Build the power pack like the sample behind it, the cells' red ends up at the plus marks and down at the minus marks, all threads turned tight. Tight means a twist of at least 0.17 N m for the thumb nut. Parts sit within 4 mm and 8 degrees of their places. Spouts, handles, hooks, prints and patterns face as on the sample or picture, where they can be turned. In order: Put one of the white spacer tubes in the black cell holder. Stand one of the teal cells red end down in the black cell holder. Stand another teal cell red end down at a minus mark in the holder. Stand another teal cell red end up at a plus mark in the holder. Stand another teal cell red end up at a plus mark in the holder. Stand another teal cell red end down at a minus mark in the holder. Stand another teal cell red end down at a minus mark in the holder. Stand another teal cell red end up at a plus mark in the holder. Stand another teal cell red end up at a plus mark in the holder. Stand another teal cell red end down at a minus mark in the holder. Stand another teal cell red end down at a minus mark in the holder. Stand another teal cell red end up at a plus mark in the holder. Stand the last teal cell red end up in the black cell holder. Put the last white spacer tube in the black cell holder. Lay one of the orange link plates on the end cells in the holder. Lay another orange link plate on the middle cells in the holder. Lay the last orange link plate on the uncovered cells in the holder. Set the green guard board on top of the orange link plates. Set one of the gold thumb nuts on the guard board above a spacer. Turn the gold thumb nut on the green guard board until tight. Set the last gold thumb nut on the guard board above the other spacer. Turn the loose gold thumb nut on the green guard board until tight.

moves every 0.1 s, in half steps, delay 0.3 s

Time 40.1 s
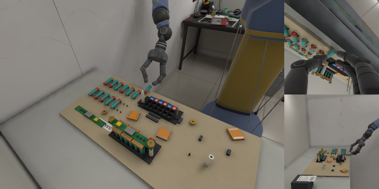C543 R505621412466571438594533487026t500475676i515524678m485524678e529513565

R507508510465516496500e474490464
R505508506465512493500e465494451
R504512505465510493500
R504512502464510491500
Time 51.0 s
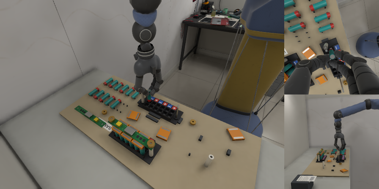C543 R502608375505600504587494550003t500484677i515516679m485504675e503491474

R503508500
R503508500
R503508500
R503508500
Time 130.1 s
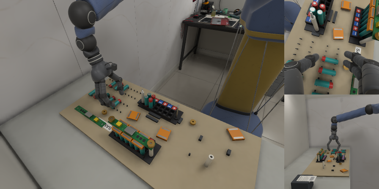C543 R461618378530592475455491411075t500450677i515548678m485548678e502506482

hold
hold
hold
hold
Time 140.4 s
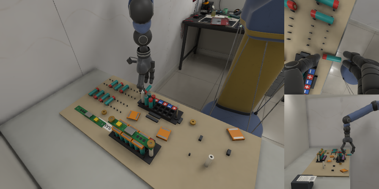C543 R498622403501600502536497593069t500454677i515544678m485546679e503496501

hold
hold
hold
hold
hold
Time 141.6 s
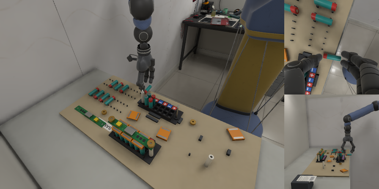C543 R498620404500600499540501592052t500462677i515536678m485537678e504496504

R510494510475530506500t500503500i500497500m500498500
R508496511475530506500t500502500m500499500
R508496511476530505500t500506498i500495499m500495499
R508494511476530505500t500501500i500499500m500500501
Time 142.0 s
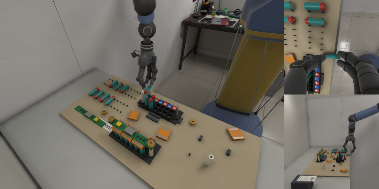C543 R500620406494598483558517580033t500472676i515527678m485528678e507501520

R511494512475530506500t500503499i500497499m500498499
R511496512475530506500t500499502i500500501m500499501
R509498513474528504500t500502500i500498500m500498500
R510498510473526500500t500498501i500501501
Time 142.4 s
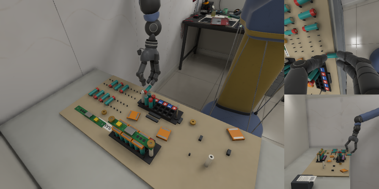C543 R501619407485594469573532560027t500475676i515524677m485526678e512506535

R509502513470526497500t500499500
R508502511469524495500
R509504513469522495500
R508504511468522494500e538506559
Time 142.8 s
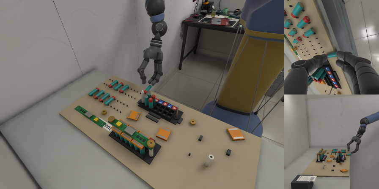C543 R502619409475586456583543536026t500476676i515523678m485524678e519511549

R510506510466520495500e534498547
R510506510466520495500e527490540
R511506512466522495500e518486524
R509506513468522494500e506480508
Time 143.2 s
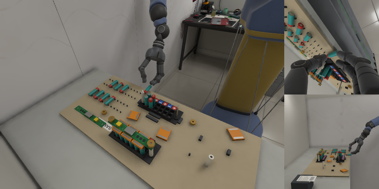C543 R503620412468574441590544507027t500475677i515524678m485524678e528513564

R510506510468520494500e498484497
R509506509465520493500e489490485
R509506509465520493500e482496476
R508508507467516492500
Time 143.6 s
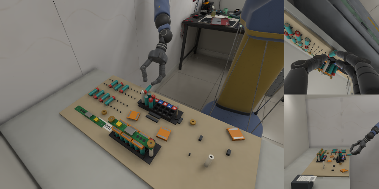C543 R505622414461561431591538483027t500475677i515524678m485524678e530510567

R505510504465512489500
R502508503463510487500
R504510502465510489500
R504510499463510490500
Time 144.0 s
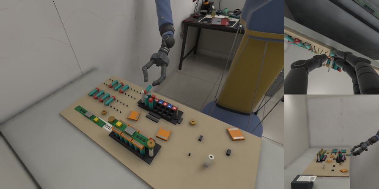C543 R505623415456548424590527464027t500475677i515524678m485524678e527509563

R504510499463508490500
R504508499465508489500
R504508499463510487500
R505508496465510489500
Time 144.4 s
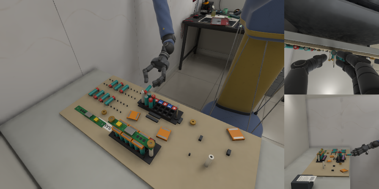C543 R505625415453529416588504452027t500475677i515524678m485524678e517514547

R504508495471506491500
R504504495479504495500e487544445
R504502495483504497500e497542472
R504502495485504496500e503542488
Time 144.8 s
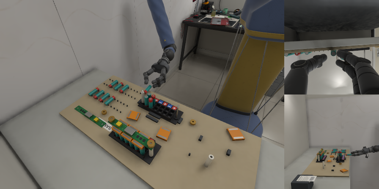C543 R505627415451515414585485449027t500475677i515524678m485524678e511521531

R500502490486504495500e505538494
R496500488486502495500e508538501
R495500489488502497500e508530507
R497498492490500497500e506522505
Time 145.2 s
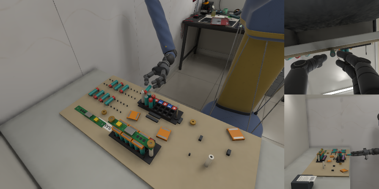C543 R505627414449506414583476449027t500475677i515524678m485524678e510529524

R501496494493500498500e502510503
hold
R502498499
hold
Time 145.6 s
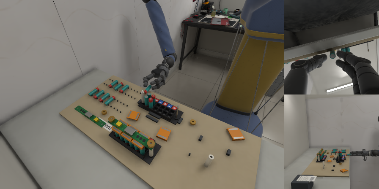C543 R503627412448501414581469451027t500475677i515524678m485524678e512535525

hold
hold
hold
hold
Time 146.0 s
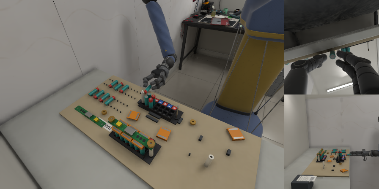C543 R503628411448500415581469451027t500475677i515524678m485524678e512536525

Rt500505500i500494500m500495500
hold
Rt500505500i500494500m500495500
Rt500505500i500494500m500495500
Rt500505500i500494500m500495500
Rt500505500i500494500m500495500
Rt500499500i500499499m500495500
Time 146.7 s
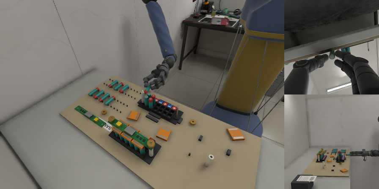C543 R503628411448500415581469451016t500480676i515518678m485519678e512536525

Rm500495500
Rm500495500
Rm500495500
Rt500502499i500498499m500500499
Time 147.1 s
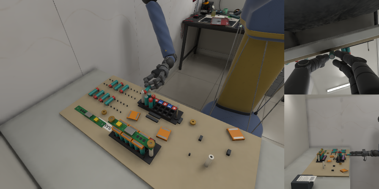C543 R503628411448500415581469451011t500481677i515517679m485513678e512536525

Rt500506498i500495499m500498499
Rt500510497i500493498m500496498
Rt500510496i500492497m500495498
Ri500490497m500495498
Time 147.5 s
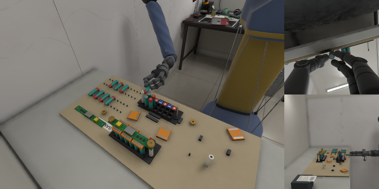C543 R503628411448500415581469451008t500482676i515516678m485509677e512536525

Rt500507497i500489496
R503494500
R503488500
R503480498504500502500
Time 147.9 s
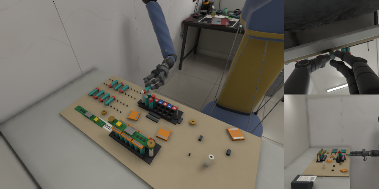C543 R503628411448500415581469451003t500485675i515517679m485504675e512536525

R502472493511498502500
R503462488518496504500
R504458482526494506500
R506458478535492507500
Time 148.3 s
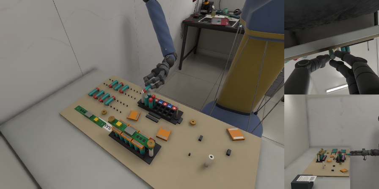C543 R504625411448502415581471450003t500485675i515517679m485503675e512534526

R508458477537492507500
R510458476537492507500
R508458474539490506500
R508458474539490506500
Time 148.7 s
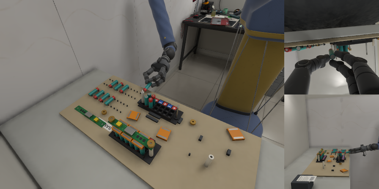C543 R504618406451518415584485448002t500485675i515517679m485503675e514521537

R507458475539490506500
R507458475537490507500
R507458475536490506500t500506498i500488495
R508462474535490504500
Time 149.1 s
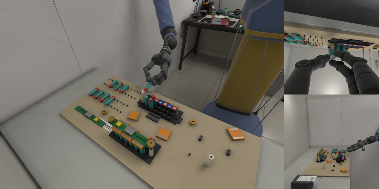C543 R506610401454538420588504452002t500485675i515517679m485503675e519508550

R507464475534488502500
R507466475534484502500
R508468477534484502500
R508472474536482501500
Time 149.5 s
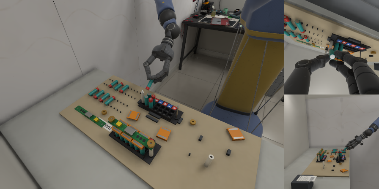C543 R507603395457556429590519461003t500484676i515516678m485503675e522504555

R509478471537480500500
R507482473537480500500
R509484471536480499500
R509486471533480498500
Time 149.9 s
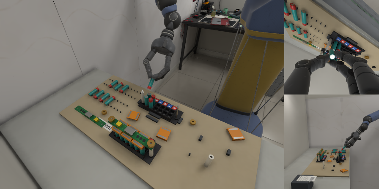C543 R508597390465571439593529479003t500484676i515516678m485503675e518505548

R512488472533478498500
R510490470535478497500
R510494470534476495500
R512498469531474492500
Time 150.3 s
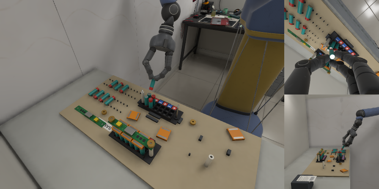C543 R509594385473585454595531501003t500484676i515516678m485503675e511509531

R510500470529474492500e482498404
R510500470529474492500e484482403
R509498469527474490500e487470403
R510500470527474490500e491462405
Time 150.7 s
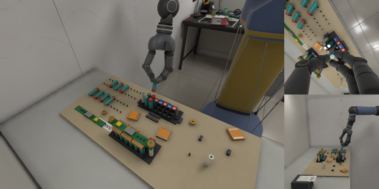C543 R510594379484594470594524525003t500484676i515516678m485503675e505511511

R507500473525474490500
R507500475525476490500e500446411
R507508480523480491500e504438413
R506514478520480493500e508444410
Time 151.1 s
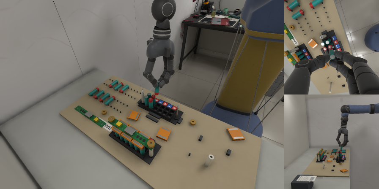C543 R512595373496599488588509547003t500484676i515516678m485503675e502505491

R505532484515486497500e508466430
R502548493509492499500e505476459
R502544499e504482478
R501530502e502492489
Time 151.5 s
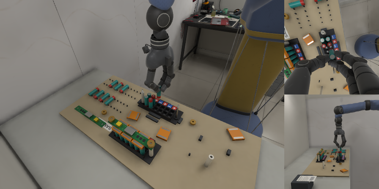C543 R513598368504600503580495560003t500484676i515516678m485503675e503494472

R502514503e500498497
Re500498500
hold
hold
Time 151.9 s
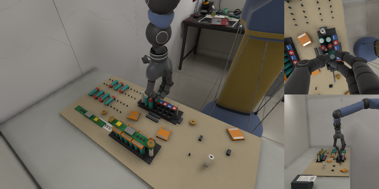C543 R512607368504600506578493562003t500484676i515516678m485503675e504490466

Rt500506498i500487495
R503498500
hold
hold
hold
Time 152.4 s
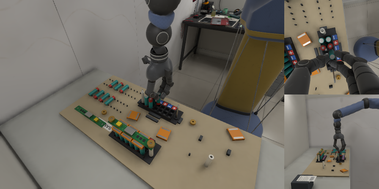C543 R513607368504600506578493562003t500484676i515516678m485503675e504489465

R501496502
R500498503497500500500e501494504
R500502503e501490504
R500504503e500498500
R501508502e501496494
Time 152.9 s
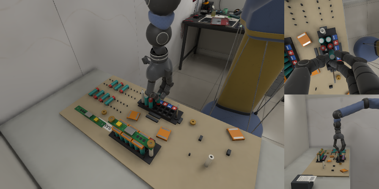C543 R512607368504600506578493562003t500484676i515516678m485503675e504489465

R503510500
R504506499
R504506502
R504508502
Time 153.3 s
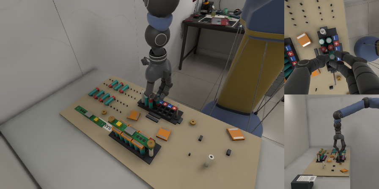C543 R512610368504600505578494562003t500484676i515516678m485503675e504487465

R503508500
R503508500
R503504500
hold
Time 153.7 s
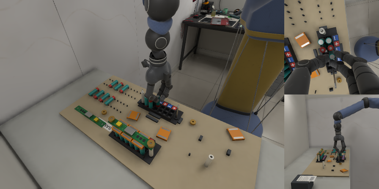C543 R512612368505600504578494562003t500484676i515516678m485503675e504488465

hold
hold
hold
hold
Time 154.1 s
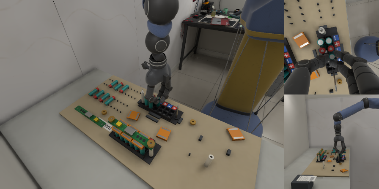C543 R512614368504600505578494562003t500484676i515516678m485503675e504488465

Rt500503499i500494498
Rt500501500i500499500
Rt500498500i500501500m500502500
Rt500497500i500503500m500503500
Rt500496499i500503499m500505500
hold
Rt500499500m500505501
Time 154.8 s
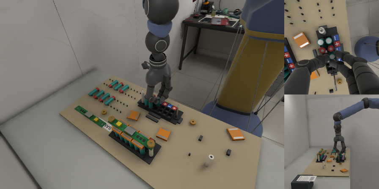C543 R512613368504600504578494562005t500483677i515517679m485503675e504488465

Rt500501500i500499500m500508501
R503494500t500501501i500499500m500508502
R503488500m500507502
R503478500
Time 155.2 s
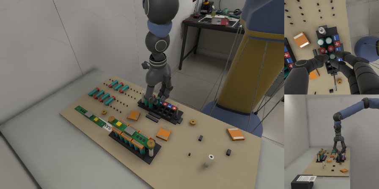C543 R512613368504600504578494562013t500479676i515520678m485509675e504488465

R502470503m500503501
R502470503
R503476500
R503484500
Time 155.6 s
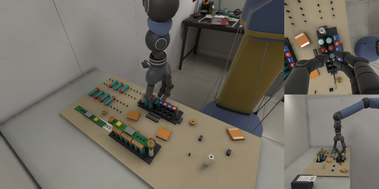C543 R512611368504600504578494562015t500480677i515519678m485517677e504488465

Rt500499500m500501500
hold
hold
hold
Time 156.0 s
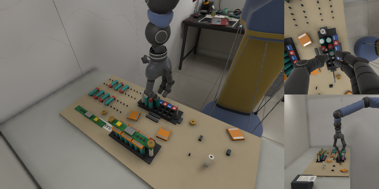C543 R512607368504600504578494562016t500480677i515519678m485518678e504486466

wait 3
R501490502t500492500i500508500m500509500
R496482505t500483500i500517500m500517500
R483482517498498501500t500477500i500523500m500523500
R466488532t500479500i500522500m500522500e496500532
R448502548498496501500e496504545
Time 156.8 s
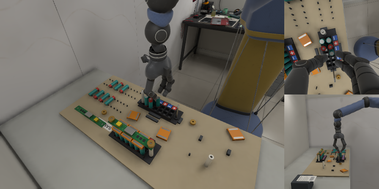C543 R512606368504600504578494562025t500475677i515523678m485523678e504486467

R436516559498494501500e495516551
R432524562498494501500e496520555
R430524563500494503500
R430524563498494504500
